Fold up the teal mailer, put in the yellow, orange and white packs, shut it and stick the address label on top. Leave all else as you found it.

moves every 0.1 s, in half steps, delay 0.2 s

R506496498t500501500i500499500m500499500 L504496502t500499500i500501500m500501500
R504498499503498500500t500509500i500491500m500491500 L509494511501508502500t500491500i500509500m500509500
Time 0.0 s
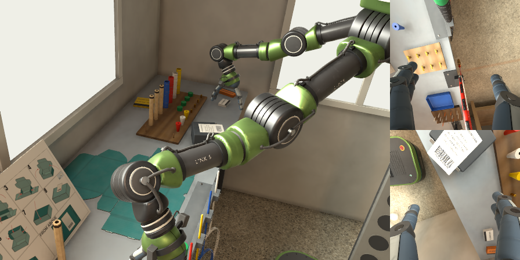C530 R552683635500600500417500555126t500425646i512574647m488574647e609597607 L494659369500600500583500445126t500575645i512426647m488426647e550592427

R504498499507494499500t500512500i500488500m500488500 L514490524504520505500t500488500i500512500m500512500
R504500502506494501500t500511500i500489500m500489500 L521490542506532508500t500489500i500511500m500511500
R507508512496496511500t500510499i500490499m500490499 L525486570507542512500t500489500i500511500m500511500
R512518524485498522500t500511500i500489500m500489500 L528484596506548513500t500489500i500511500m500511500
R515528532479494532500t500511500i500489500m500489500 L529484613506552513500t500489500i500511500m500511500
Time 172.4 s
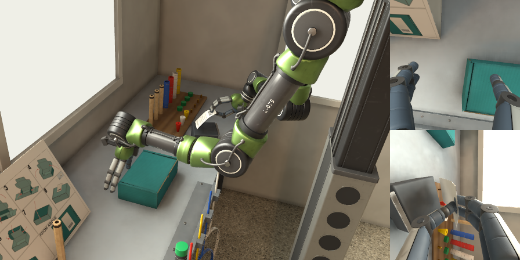C530 R532683609409541490458409503000t500496644i512507646m488507646e594633533 L450693496481598496527509596126t500574646i512428647m488427647e535628446

R393484365506512472500
R398488362511514481500
R401492359513516487500
R404494357513516494500
R404498354513518500500
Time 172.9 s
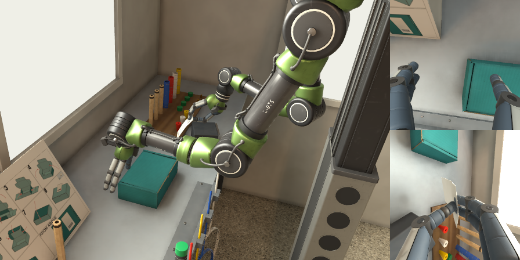C530 R508680582421562499438422507000t500496644i512507646m488507646e605632527 L450693496481598496527509596126t500574646i512428647m488427647e535628446

R407502351511518504500
R409506350509520508500
R413512349506520513500
R416518347501520517500
R430526364497516512500
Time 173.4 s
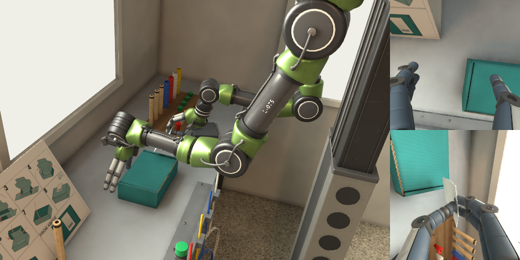C530 R486681548422560518441420509000t500496644i512507646m488507646e606633539 L450693496481598496527509596126t500574646i512428647m488427647e535628446

R447530392495512507500
R468524431
hold
R498504488
hold
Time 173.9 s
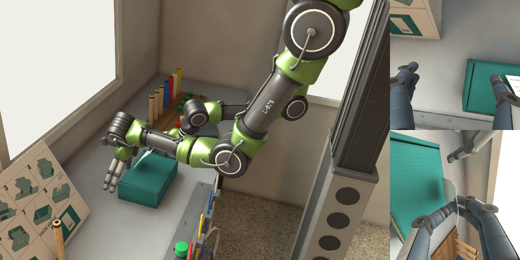C530 R475685527421556524446417515000t500496644i512507646m488507646e593633539 L450693496481598496527509596126t500574646i512428647m488427647e535628446

hold
Rt500521487i500481489
Lt500501500i500499500
Lt500507497i500493497m500494497
Lt500517491i500483491m500483491
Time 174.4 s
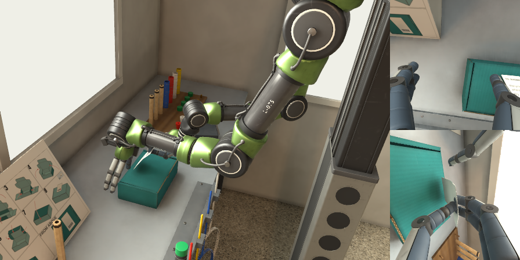C530 R475686527421556523446417515000t500496644i512507646m488507646e593633539 L450693496481598496527509596126t500574646i512427647m488427647e535628446

Lt500524484i500475485m500475485
Lt500523483i500476484m500476484
Lt500515488
Li500492494
hold
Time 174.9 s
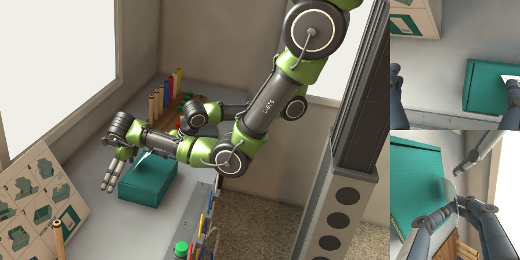C530 R475686527421556523446417515000t500496644i512507646m488507646e593633539 L450693496481598496527509596126t500598630i512403632m488403633e535628446

hold
R514518499504504512500 L504502499500498500500
R527536496505506519500 L509506498
R541548493503504513500 L509510498500498500500
R541546490500502500500 L506514498
R532546492496500488500 L503518500
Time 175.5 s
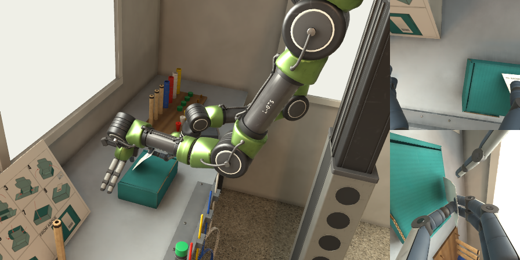C530 R477688527418552526450414515000t500496644i512507646m488507646e596633540 L450694496481598496526509596126t500601628i512397628m488399630e535628445

R521546494494500479500 L502520499
R509542498494500479500 L500520500
R500534500496500483500 L500520500
R497522500497500490500
hold
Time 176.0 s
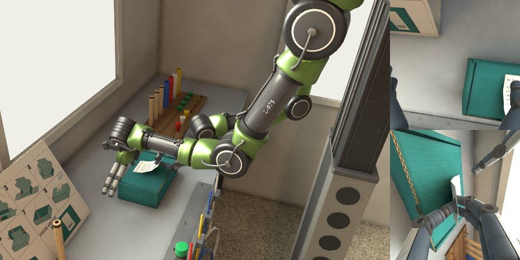C530 R483699526422558525445418517000t500496644i512507646m488507646e597633540 L451697495481598496526509596126t500601628i512397628m488399630e535628445

hold
hold
Rt500521489i500481490m500478489
hold
L509504508
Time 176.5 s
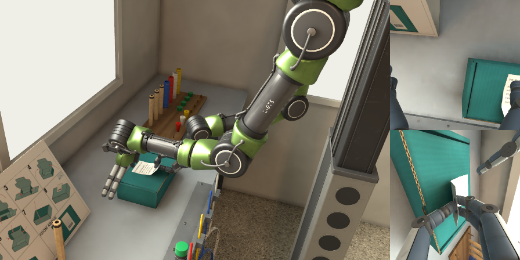C530 R482702526425562524441421518000t500496644i512507646m488507646e594633539 L451699496481598496526509596126t500601628i512397628m488399630e535628446

L520512525
L527522534
L525530528
L518534519
L511536507
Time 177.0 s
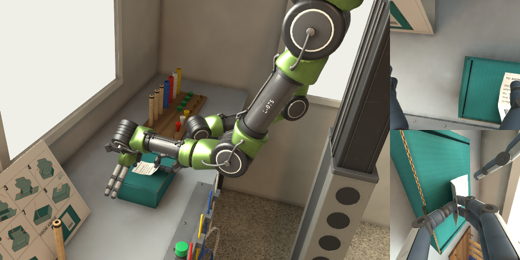C530 R482702526425562524441421518000t500495645i512507646m488507647e594633539 L453701499481598496525509596126t500601628i512397628m488399630e536628446

L504530502
L503526500
L502520499
L502518499t500503498
hold
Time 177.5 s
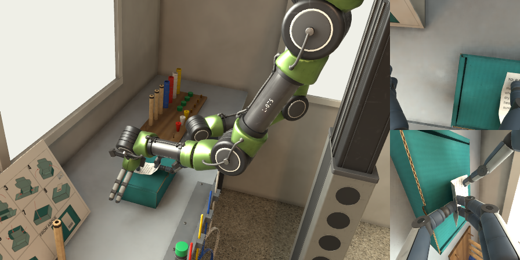C530 R482702526425562524441421518000t500495645i512507646m488507647e594633539 L455708501481598497526508596126t500601628i512398628m488399630e535628447

hold
Lt500499501
Lt500497502
Lt500496503
hold
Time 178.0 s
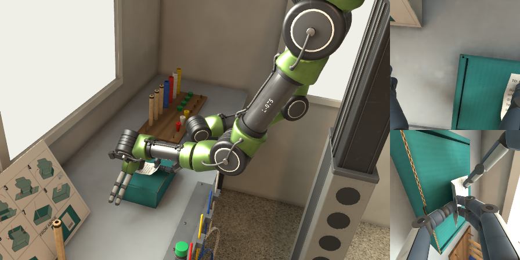C530 R482702526425562525441421518000t500495645i512507646m488506647e594633539 L455709501482598499526506596126t500606624i512398628m488399630e534628447

R498498501499498498500t500516491i500485493m500483492 L503508498t500497502
R490488503497500487500t500506498i500495498m500494498
R482478507493500475500t500499500i500501500m500501500
R484480505490500465500t500498500i500502500m500502500
R494492502489500460500t500497500i500503500m500503500
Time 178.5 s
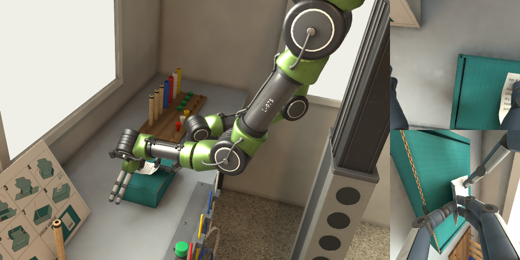C530 R482701526426563524439423519000t500495645i512507646m488507647e593633539 L455709502482598500526505596126t500603627i512397628m488399630e534628447

R506502498489500457500t500496500i500504500m500504500
R516504495488500459500t500485500i500512500m500512499
R527498492492500471500t500474499i500519500m500518499 L503510495491498502500
R535494490t500473499i500515500
R540488489t500486500
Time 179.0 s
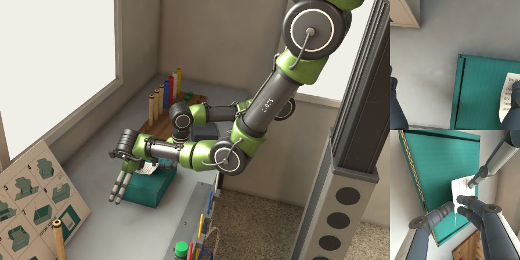C530 R482700526449584517419446524012t500486645i512515646m488515647e580632537 L455709502482598500526505596126t500603627i512397628m488399630e535628447

R535486490499500498500t500499500
R522488493t500505501
hold
hold
hold
